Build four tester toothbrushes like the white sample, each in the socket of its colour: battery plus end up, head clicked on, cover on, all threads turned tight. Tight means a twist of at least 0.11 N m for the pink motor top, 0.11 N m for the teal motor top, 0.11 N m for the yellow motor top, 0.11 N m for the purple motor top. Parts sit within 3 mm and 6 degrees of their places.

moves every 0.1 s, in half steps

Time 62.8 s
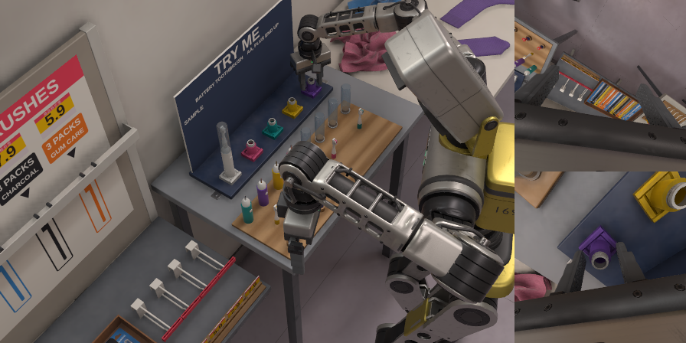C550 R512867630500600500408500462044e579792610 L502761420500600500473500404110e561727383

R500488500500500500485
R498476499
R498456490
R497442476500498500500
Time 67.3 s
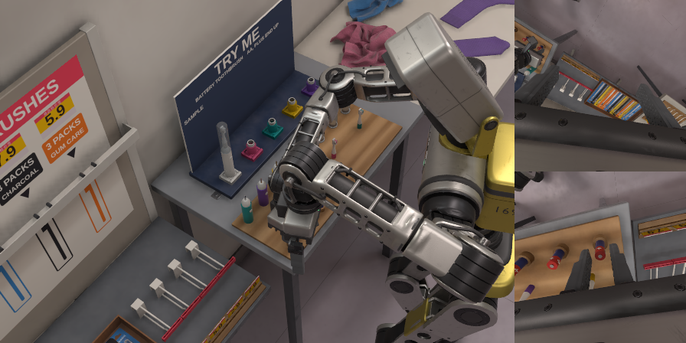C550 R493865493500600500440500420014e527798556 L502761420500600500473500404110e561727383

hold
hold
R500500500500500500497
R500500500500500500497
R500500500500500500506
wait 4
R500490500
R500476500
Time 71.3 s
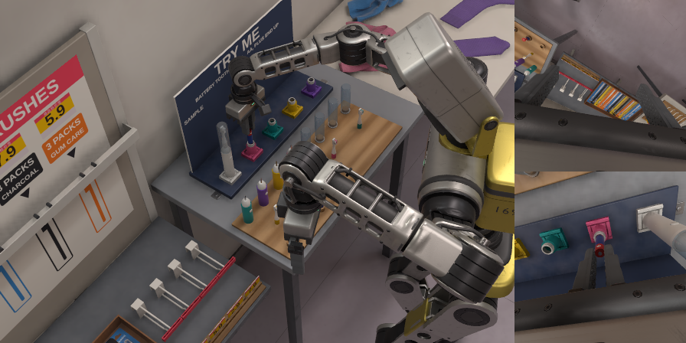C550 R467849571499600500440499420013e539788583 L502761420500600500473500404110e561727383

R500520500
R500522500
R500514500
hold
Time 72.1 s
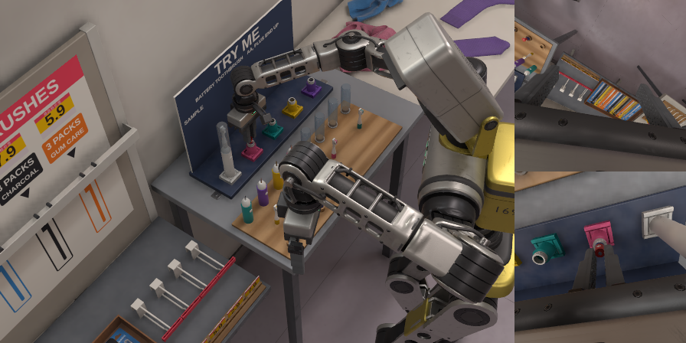C550 R467858571499600500440499420014e538793582 L502761420500600500473500404110e561727383

R500512500500500500516
R500508500
hold
hold
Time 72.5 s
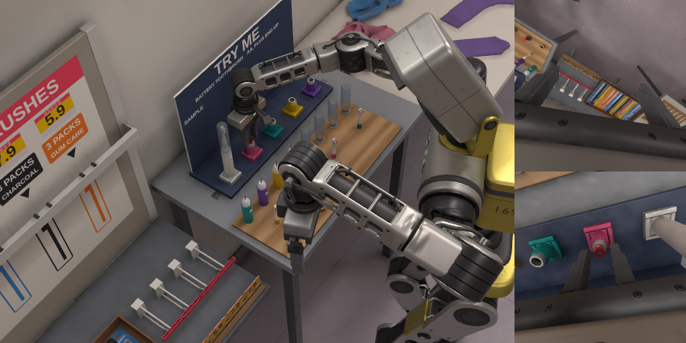C550 R467859571499600500440499420029e538794582 L502761420500600500473500404110e561727383

hold
hold
hold
R504492493
R509482484
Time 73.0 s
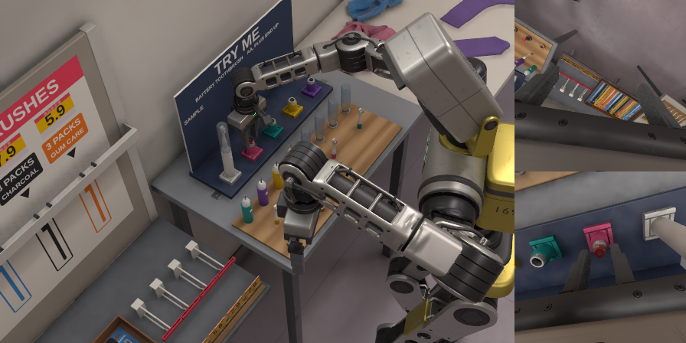C550 R467858570499600500440499420029e539793582 L502761420500600500473500404110e561727383

R518468470
R527458454e508472518
R537456434
R547460419
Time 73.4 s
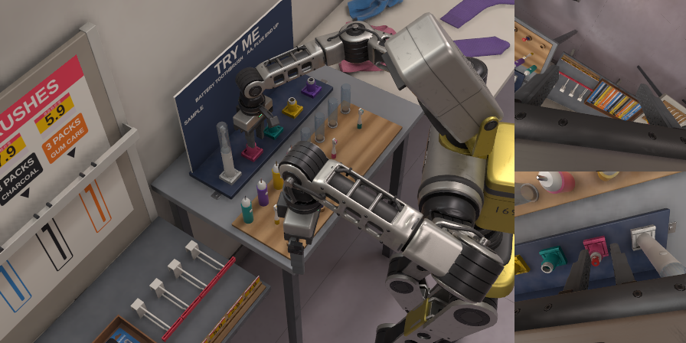C550 R473850560498600500440499420029e541788586 L502761420500600500473500404110e561727383

R552468413
R552476410500500497500
R553486406
R552494404
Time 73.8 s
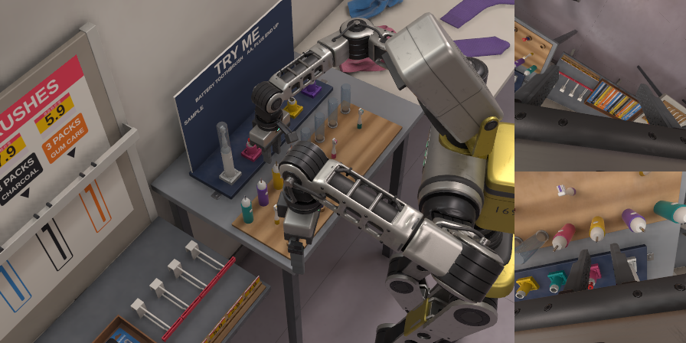C550 R485844540499600501440500420029e540787586 L502761420500600500473500404110e561727383

R553504406e481500476
R555514407e480504472
R552522410e476512463
R548532415498500499500e476518461
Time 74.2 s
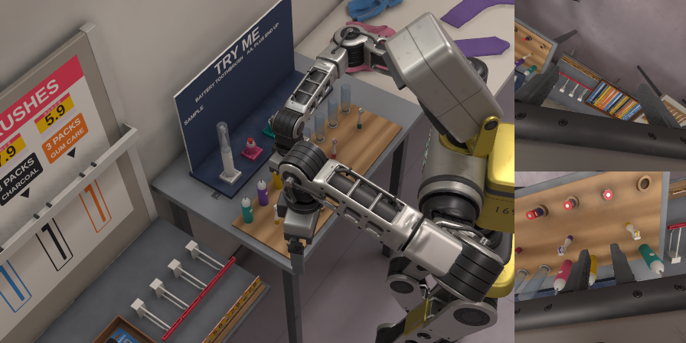C550 R496847519499600501440500420029e536788579 L502761420500600500473500404110e561727383

R541542429
R529546448
R517538472
R508526488
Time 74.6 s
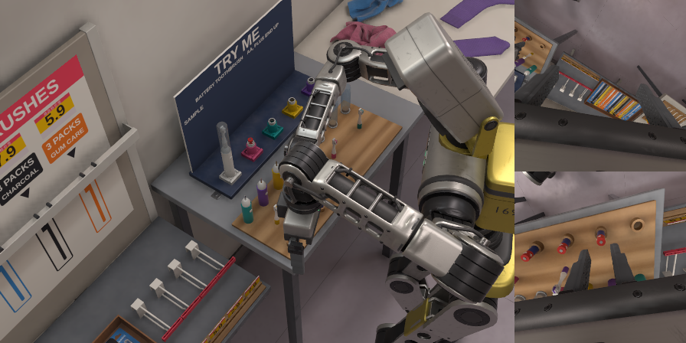C550 R503856507500600500440500420029e533793573 L502761420500600500473500404110e561727383

R503514497
hold
hold
R499500502
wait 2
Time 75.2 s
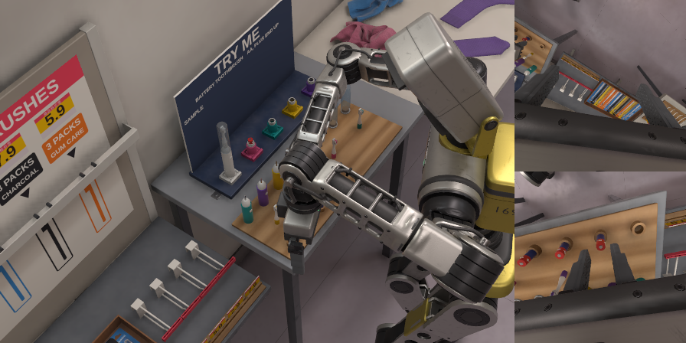C550 R503858507500600500440500420029e533794572 L502761420500600500473500404110e561727383

R498506499
R497514500
R499524502
R500530500
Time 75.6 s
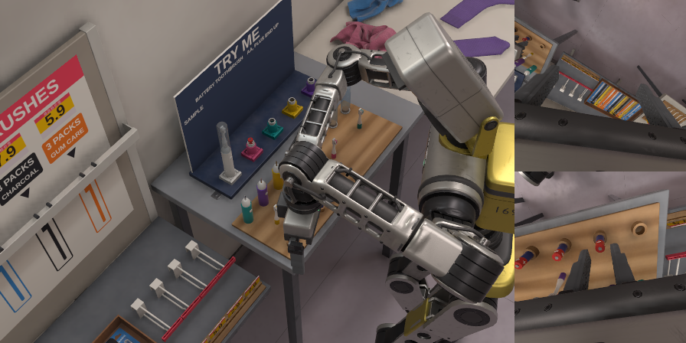C550 R503861507500600500440500420029e533796572 L502761420500600500473500404110e561727383

R501526498
R500518500
hold
hold
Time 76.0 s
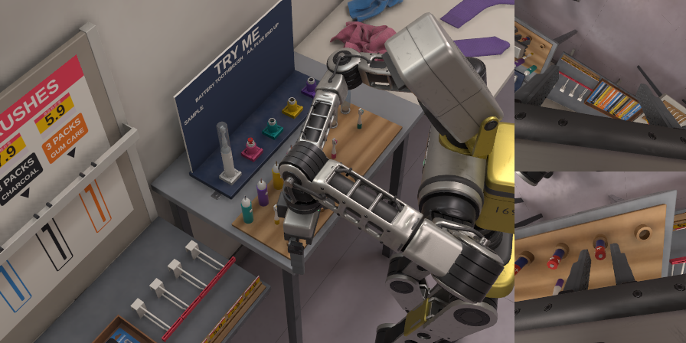C550 R503865507500600500440500420029e533798572 L502761420500600500473500404110e561727383

R500500500500500500481
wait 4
R500500500500500500497
R500500500500500500497
R500500500500500500506
hold
hold
hold
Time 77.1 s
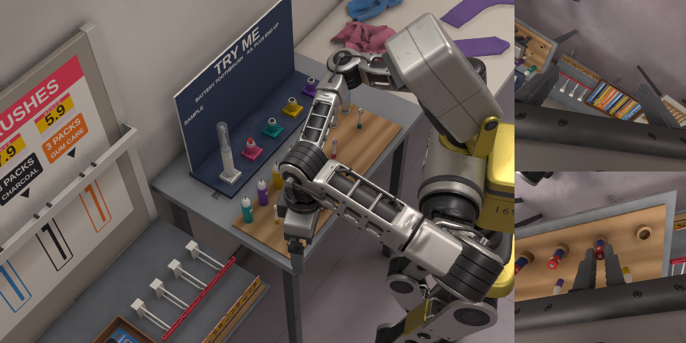C550 R503865507500600500440500420013e533798572 L502761420500600500473500404110e561727383

R500490500
R500478500
R500460500
R499442504e498464509
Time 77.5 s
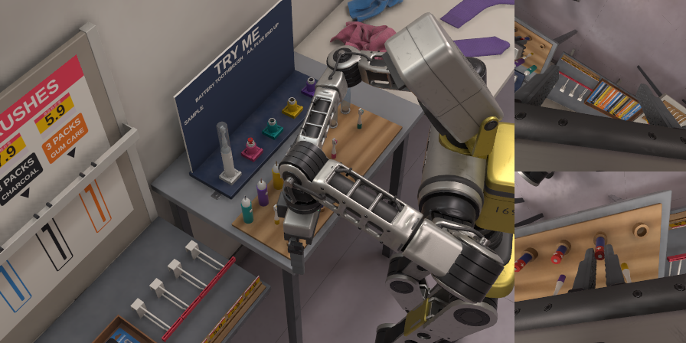C550 R503860507500600500440500420013e533796572 L502761420500600500473500404110e561727383

R493430523
R489428546
R485436566
R480448581
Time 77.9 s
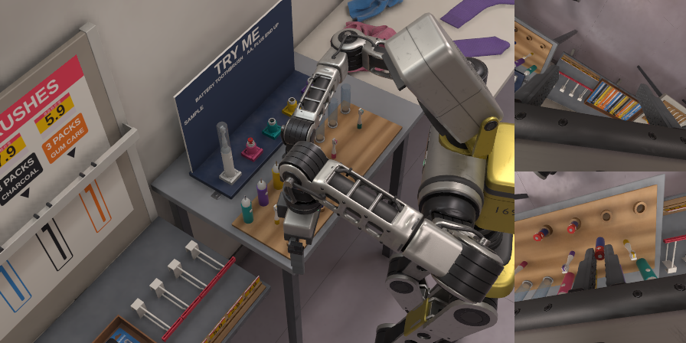C550 R501845516499600500440500420013e536787580 L502761420500600500473500404110e561727383

R476462588
R475470592
R477476594
R475480595e535486539
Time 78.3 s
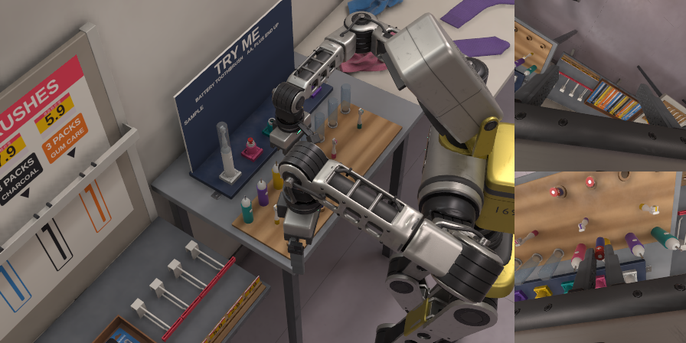C550 R496838537500600500440500420013e544784590 L502761420500600500473500404110e561727383

R475486595e535486533
R477490597e530494529
R477494597e526500522
R475500598e522500517
